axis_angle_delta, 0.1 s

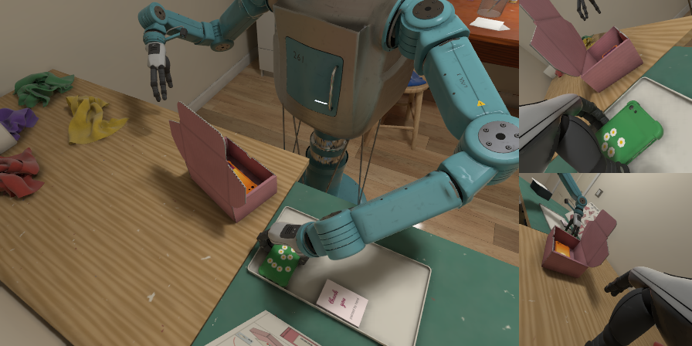R 438 -333 153, 17 20 -97, 62 74 26, 96, tips 15 -12 123, 21 102 126, 4 106 125. L 522 263 19, 1 -1 -100, -29 96 -2, 66, tips 15 -6 124, 22 -87 125, 4 -88 126. Base. Camera 757 484 664, -42 -52 -75, -73 68 -6

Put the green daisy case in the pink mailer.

right thumb: 0.0 0.1 0.0; index: 0.0 0.4 -0.1; middle: 0.0 0.0 0.0
left position: 0.0 0.0 0.3; rotation: -1.00 0.04 0.08 0.1; gripper: 5.1; thumb: 0.1 -1.7 -0.1; index: 0.0 1.1 0.0; middle: 0.0 0.6 -0.1
base: 0.0 0.0 0.0
